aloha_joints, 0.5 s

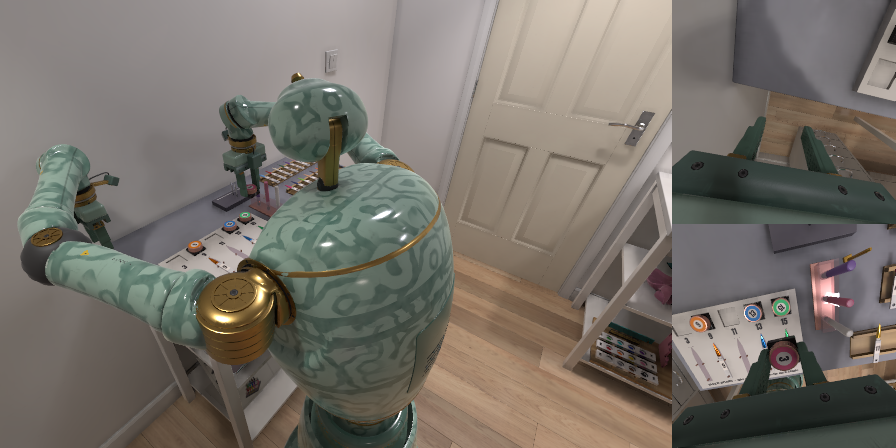R joints 118 33 -85 105 148 -124 116, 480 -121 147, -1 0 -100, 2 -100 0, 37. L joints 109 23 -87 54 131 -119 -19, 667 213 81, 0 0 -100, -100 1 0, 50. Torso joints 207. Base. Camera -169 420 625, 44 -68 -59, -82 -57 3
[1.901, 0.401, -1.519, 0.944, 2.285, -2.073, -0.334, 0.46, 2.066, 0.570, -1.478, 1.840, 2.591, -2.157, 2.027, 0.34, 0.207, 0.000, 0.000, 0.000]

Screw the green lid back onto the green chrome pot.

[1.899, 0.400, -1.518, 0.942, 2.283, -2.071, -0.338, 0.46, 2.053, 0.174, -1.485, 1.488, 2.524, -2.115, 2.058, 0.20, 0.207, 0.000, 0.000, 0.000]
